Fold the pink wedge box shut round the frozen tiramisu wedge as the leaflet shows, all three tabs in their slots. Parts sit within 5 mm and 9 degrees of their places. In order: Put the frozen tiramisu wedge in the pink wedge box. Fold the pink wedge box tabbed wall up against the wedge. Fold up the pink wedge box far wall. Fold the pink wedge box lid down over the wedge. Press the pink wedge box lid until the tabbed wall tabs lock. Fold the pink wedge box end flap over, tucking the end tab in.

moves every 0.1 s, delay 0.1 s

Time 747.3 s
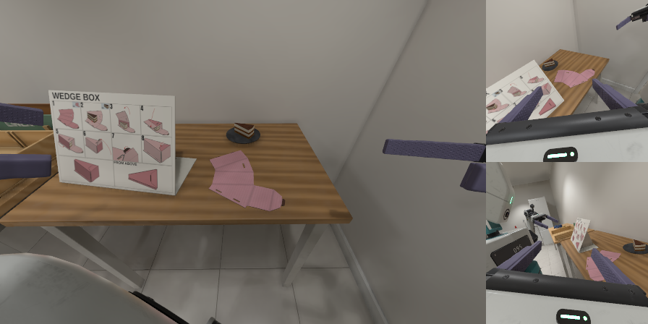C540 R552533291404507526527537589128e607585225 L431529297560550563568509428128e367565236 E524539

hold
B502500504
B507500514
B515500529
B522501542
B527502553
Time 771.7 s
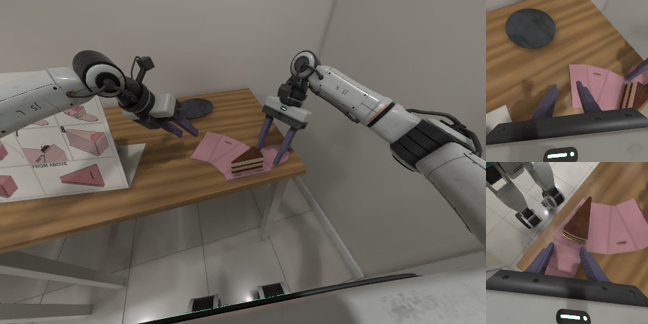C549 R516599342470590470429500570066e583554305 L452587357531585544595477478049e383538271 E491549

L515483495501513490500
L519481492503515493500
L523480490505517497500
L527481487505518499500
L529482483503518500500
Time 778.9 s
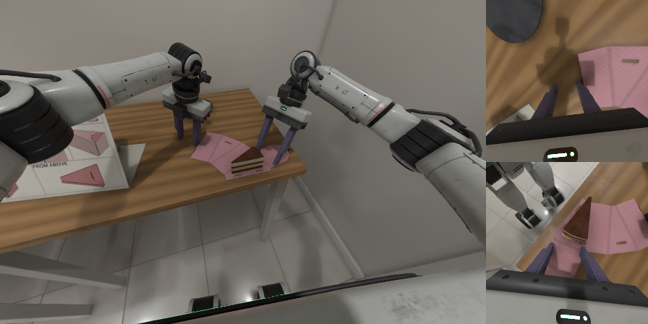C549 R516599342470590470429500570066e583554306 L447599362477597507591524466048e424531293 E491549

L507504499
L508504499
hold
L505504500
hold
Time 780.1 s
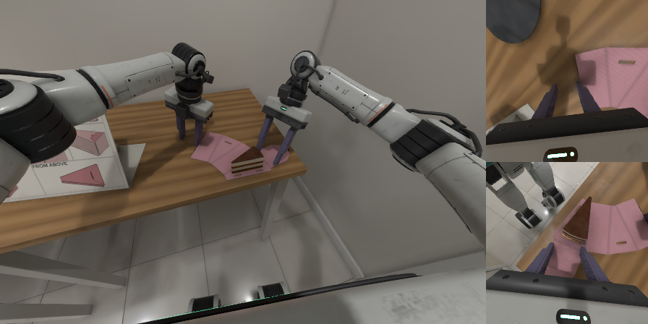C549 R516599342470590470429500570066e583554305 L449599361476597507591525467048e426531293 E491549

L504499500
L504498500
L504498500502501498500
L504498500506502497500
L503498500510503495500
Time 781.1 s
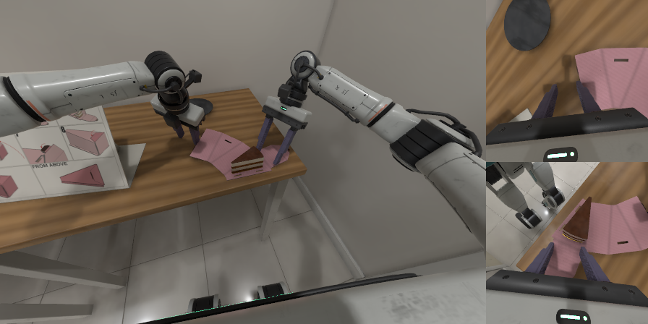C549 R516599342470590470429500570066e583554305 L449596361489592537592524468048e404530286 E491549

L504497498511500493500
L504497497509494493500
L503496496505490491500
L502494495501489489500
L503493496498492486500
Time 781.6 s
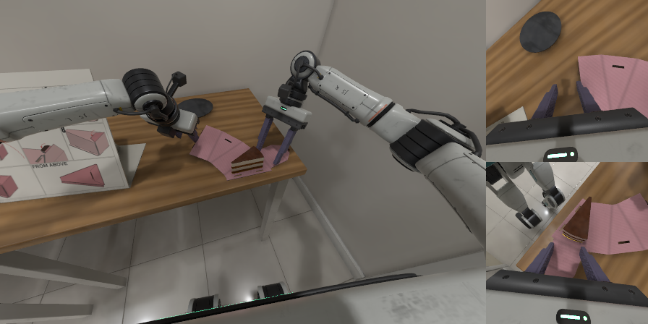C549 R516599342470590470429500570066e583554305 L449593360497585553597515481048e392532279 E491549

L504493496496497484500
L505492497495502484500
L506492497495504484500
L507492498495505485500
L506493498496505487500e492503492
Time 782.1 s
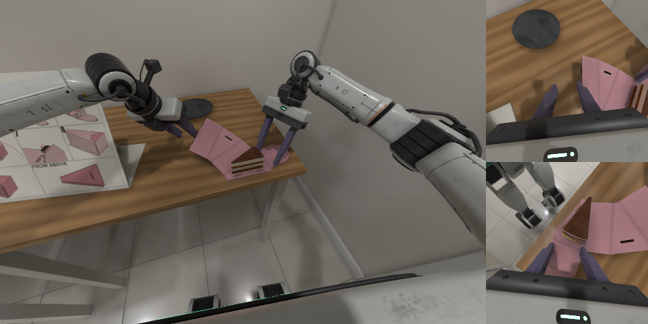C549 R516599342470590470429500570066e583554305 L451588358521586546597485482048e385534274 E491549

L504496499498503492500
hold
L501500501500501499500
hold
hold
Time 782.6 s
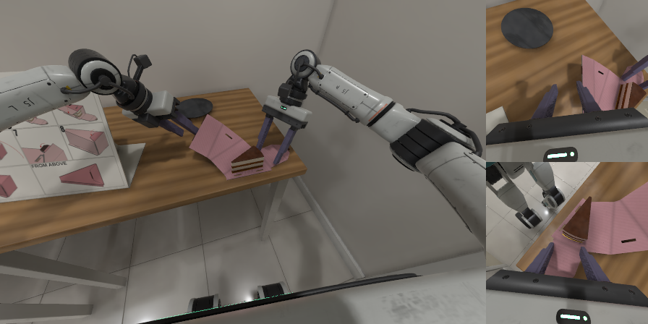C549 R516599342470590470429500570066e583553306 L452586357532584543594475479049e382535271 E491549

L504495499500504496500
L509489497500509492500
L512485496501512491500
L516483494502513492500
L520481491503515495500
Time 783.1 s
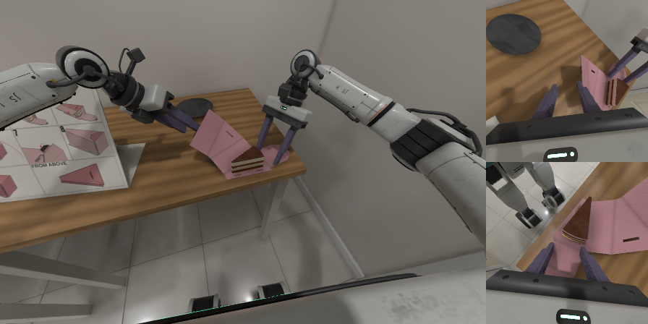C549 R516599342470590470429500570066e583553306 L456581356547579539587466466049e381537270 E491549

L524481488504517498500
L528482485504518499500
L529484482503518500500
L528487480501517500500
L528490480499518500500
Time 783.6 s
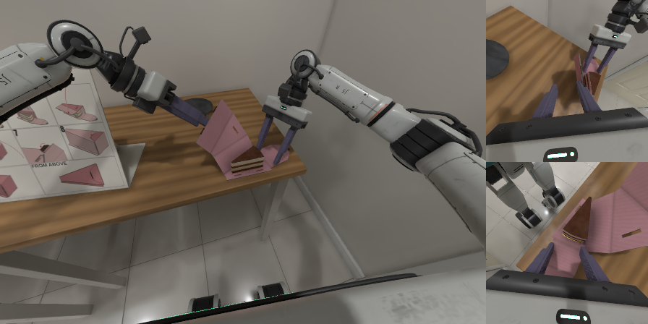C549 R516599342470590470429500570066e583553306 L470570347560576526570466438049e383537272 E491549

L527494481497518501500
L527498482497517502500
L526504483498514503500
L525508484499511504500
L525511484500510504500
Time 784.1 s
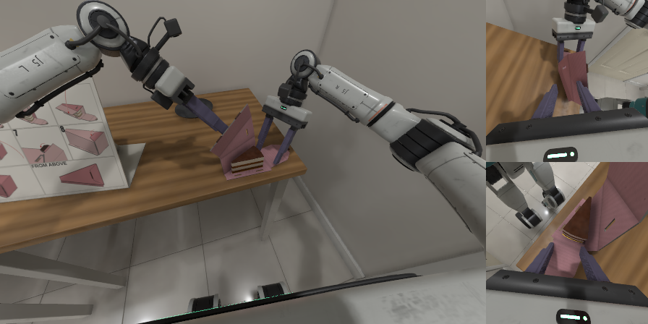C549 R516599342470590470429500570066e583553306 L484569336562578505550465420049e392535280 E491549

L524511485500509504500
L522514488502507505500
L520516492505504506500
L514515497508499508500
L508512500511495509500
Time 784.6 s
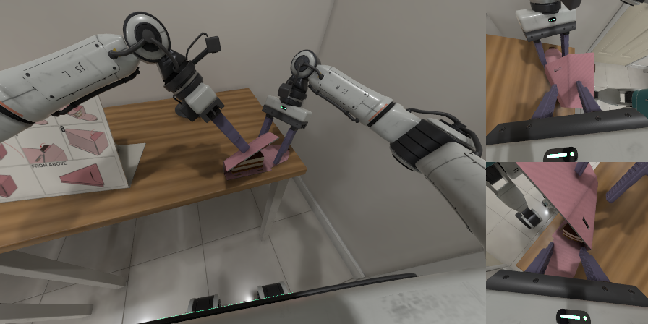C549 R516599342470590470429500570066e583553306 L496575329554584501542474413049e401535285 E491549

L505508502513493509500
L504507502514493509500e503481500
L504507502514493509500
L503508503513493509500
L503511506513493509500
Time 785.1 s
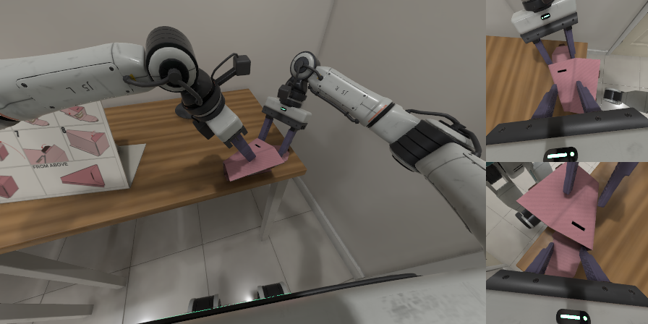C549 R516600342470591470429500570066e583554306 L499580329536589529554505416049e403527285 E491549

L503512509512493508500
L502511508508495504500
L501508507504498503500
L500505503504501505500
L500501498507502508500
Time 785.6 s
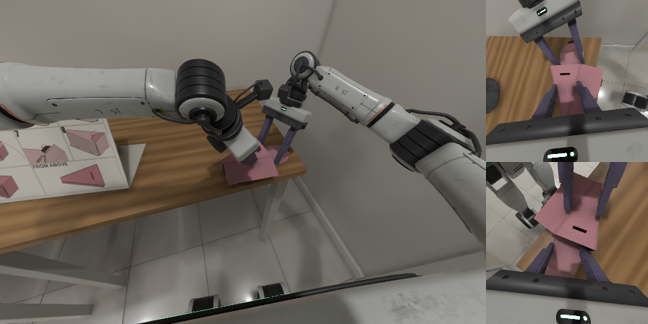C549 R516600342470591470429500570066e583554306 L500584332523586545559524423049e410523288 E491549

L500500495509502511500
L500501495510501513500
L500503495509502514500
L500505496507504514500
L500506498507504514500
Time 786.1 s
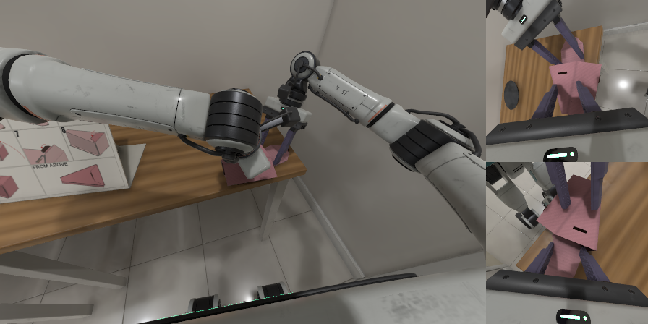C549 R516600342470590470429500570066e583554306 L500584329507580559548549427049e420517290 E491549

L499507499508502514500
L498509499509501514500
L498509500509501513500e532494500
L498508502509501512500
L498507502507500511500
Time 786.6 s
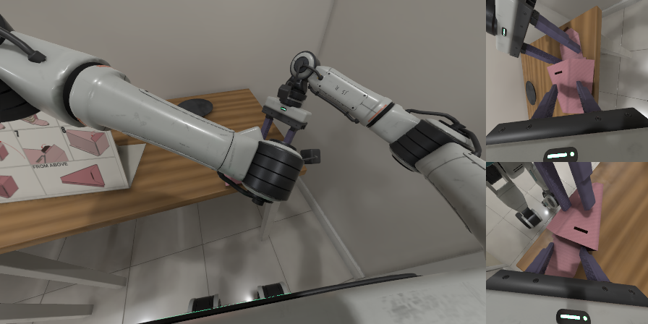C549 R516599342470590470429500570066e583554306 L500587328491568572530571437049e435513291 E491549

L499505502504500507500
L500504502501500503500
L499503502500500501500
hold
hold
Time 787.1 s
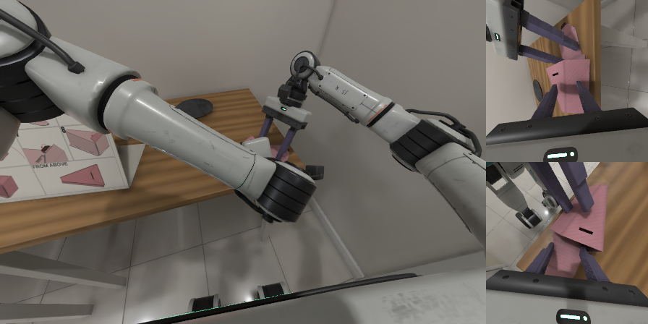C549 R516599342470590470429500570066e583554306 L499588329485563576523577441049e443513290 E491549

L501497500494501498513
L501493498488501495536
L501488498483502492500
L502485497479503490540
L500485499478503490540
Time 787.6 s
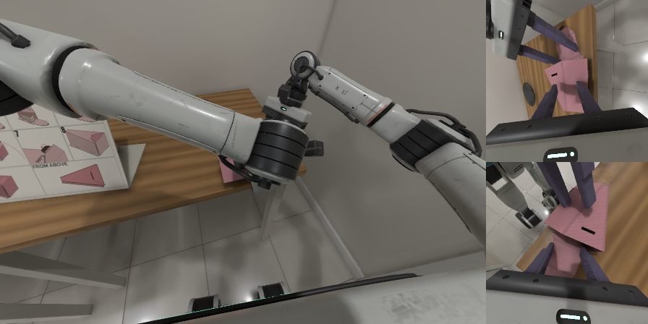C549 R516599342470590470429500570066e583554306 L499584327492578562527562426059e435512290 E491549

L498488502477503490540
L494491505477503489500
L491492507477503489508
L490494509477504489500
L489495510478504490507
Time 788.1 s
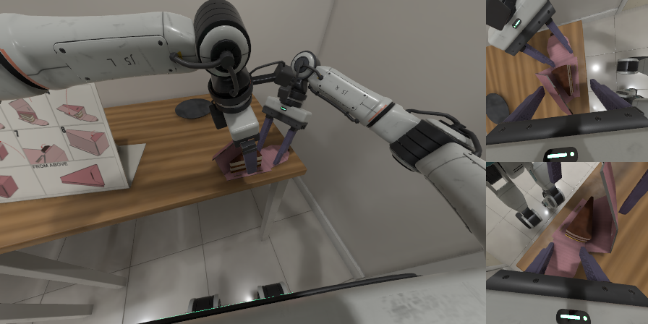C549 R516599342470590470429500570066e583554306 L497578329513596523530518407117e418516289 E491549

L488495511478503490500
L489494510478503490503
L491495508482503492500
L494497506488502495500
L497499504494501498500
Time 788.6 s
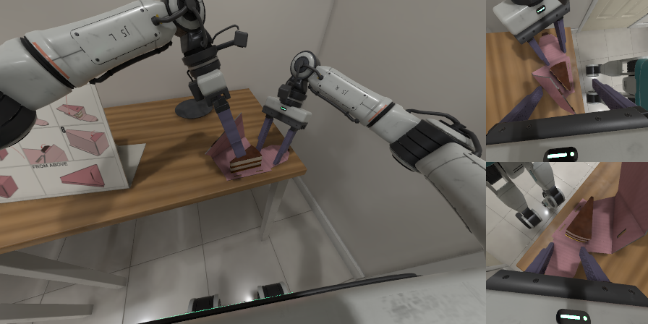C549 R516599342470590470429500570066e583554305 L491574333530594485524477406127e418525291 E491549

hold
hold
R500506500
R500501500500500499503
R501498500
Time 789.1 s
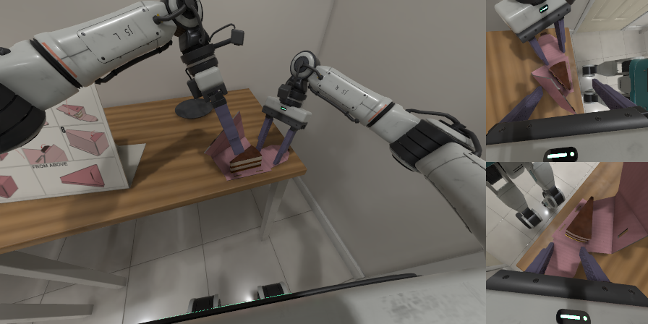C549 R516599342470591470429500570066e583553305 L490574333531593481523473406127e420526291 E491549

R500495500500501500500 L499500500
R495493499500507501500
R490495499500512500500
R488496498500514500500
R487497497500513500500
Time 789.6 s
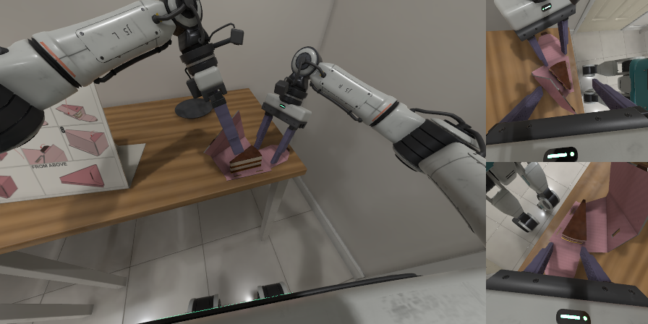C549 R513597341467591474438500578069e584553305 L490574333531593481524474406127e420526291 E491549

R487498495500508500500
R486499494500503500500
R488500494500501500500
R492501495
hold
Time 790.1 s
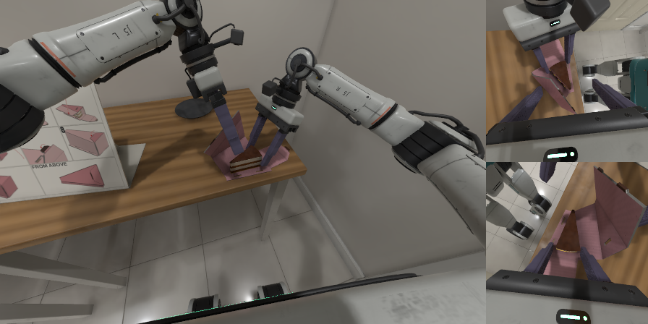C549 R506596338465591477447500585069e584554305 L490574333531593481524473406127e420526291 E491549

R499500499
R500500500500500500482
R500500500
hold
hold
hold
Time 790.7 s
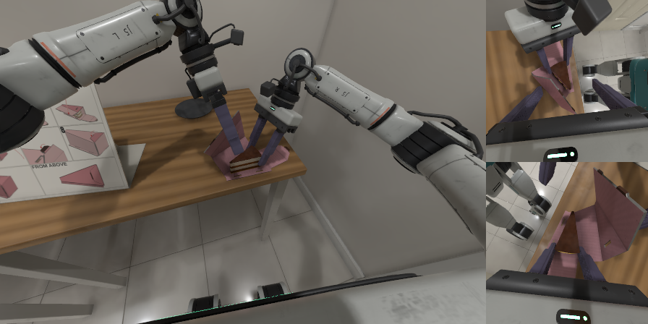C549 R506596338465591477447500585057e583554305 L490574333531593481524473406127e420526291 E491549

hold
R500500500500500501493
R501498499
R502497498500501500504
R503497497500502500500
R504499497500503500500
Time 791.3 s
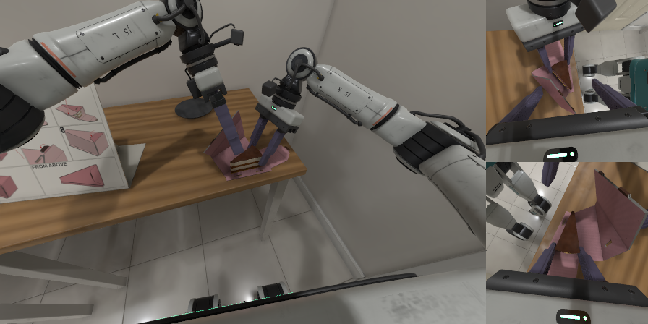C549 R506595337464591478448500585056e584554304 L490574333531593481524473406127e420526291 E491549

R503502498
R501504499500501500510
hold
R501502500
R504501503
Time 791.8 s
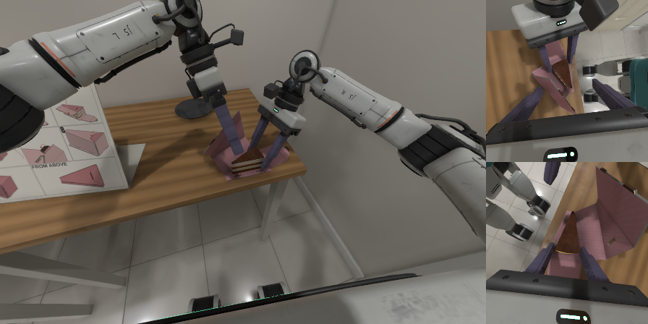C549 R507596337464591479450500586067e587555303 L490574333531593481524473406127e420526291 E491549

R509500505
R513500507500497500500
R514501508500493500500
R512503507500489500500
R509504505500486500500
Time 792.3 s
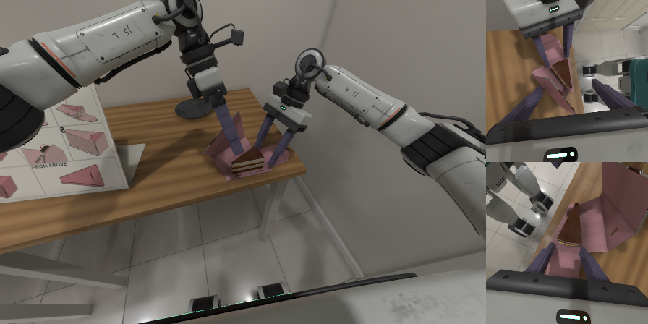C549 R513597340465591476444500583067e587554303 L490574333531593481524474406127e420526291 E491549

R506505504500486500500
R505506503500489499500
R503507501500494499500
R501507500
R500508500
